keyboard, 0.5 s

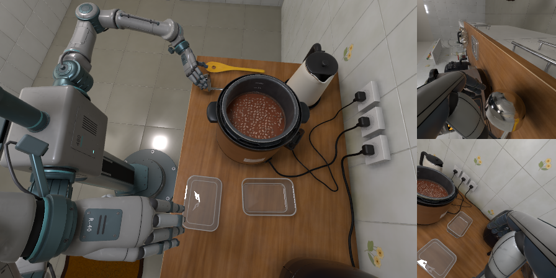R -113 366 -2, 0 100 0, 100 0 -2, 93, tips 15 -10 122, 21 103 119, 4 105 123, -13 105 119, -28 101 98. L -39 770 568, 76 64 -9, 11 0 99, 93, tips 15 10 122, 21 -103 119, 4 -105 123, -13 -106 119, -28 -102 98. Camera 1754, -2 94 33, 100 2 0

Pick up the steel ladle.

L> d13 f34 s3
